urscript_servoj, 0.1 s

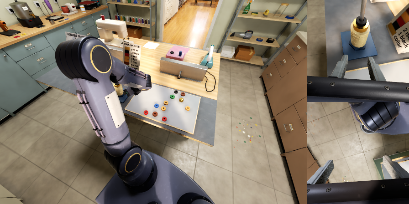R joints -32 -30 -3 104 -21 115 22, 179 -279 350, 0 0 -100, 0 100 0, 110. L joints -3 14 -22 119 -80 55 -55, 362 481 121, 4 71 -70, 100 -5 0, 43. Torso joints 505. Camera 33 44 653, 51 36 -78, 57 -82 0
servoj([-0.5667, -0.5230, -0.0522, 1.8074, -0.3641, 2.0135, 0.3922]) # right
rq_move(0) # right
servoj([-0.0472, 0.2403, -0.3765, 2.0838, -1.3878, 0.9686, -0.9682]) # left
rq_move(154) # left
set_torso([0.505])

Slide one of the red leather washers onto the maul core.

servoj([-0.1399, 0.2703, -0.3161, 2.1996, -1.3972, 1.0236, -0.8180]) # left
